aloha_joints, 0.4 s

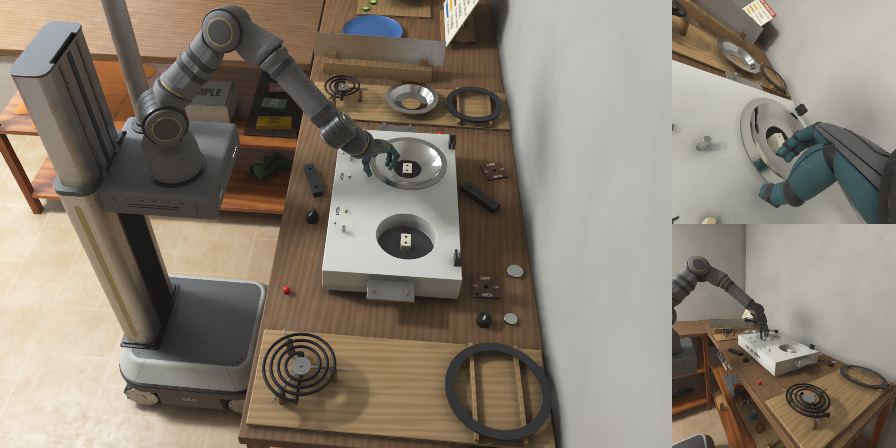R joints -26 36 -39 103 -95 -45 79, 560 35 100, 7 5 -100, 82 57 9, 41, tips 13 12 104, 18 65 105, 4 66 105. Torso joints 568. Base. Camera 573 -1089 1140, -7 67 -74, 99 10 0
[-0.449, 0.621, -0.688, 1.798, -1.652, -0.778, 1.375, 0.50, 0.013, 0.012, 0.104, 0.018, 0.065, 0.105, 0.004, 0.066, 0.105, 0.568, 0.000, 0.000, 0.000]

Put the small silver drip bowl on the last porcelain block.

[-0.503, 0.563, -0.754, 1.762, -1.817, -0.806, 1.542, 0.50, 0.013, 0.013, 0.104, 0.018, 0.065, 0.105, 0.004, 0.065, 0.105, 0.568, 0.000, 0.000, 0.000]
